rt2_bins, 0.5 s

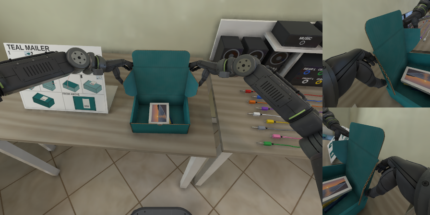R 601 -123 987, -1 54 -84, 82 49 30, 62, tips 12 0 104, 17 75 105, 4 75 105, -10 74 102, -23 75 92. L 606 128 987, -3 -47 -88, -79 55 -27, 53, tips 13 -7 105, 18 -72 105, 3 -72 105, -11 -73 102, -23 -74 92. Base. Head 0 52. Camera 130 0 1401, 61 0 -79, 0 -100 0

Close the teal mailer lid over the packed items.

0 101 149 117 128 128 128 126 129 140 128 128 122 128 128 125 127 128 122 128 128 124 128 100 108 117 120 129 127 88 128 128 128 128 128 128 128 128 128 128 128 128 128 128 128 128 128 128 128 128
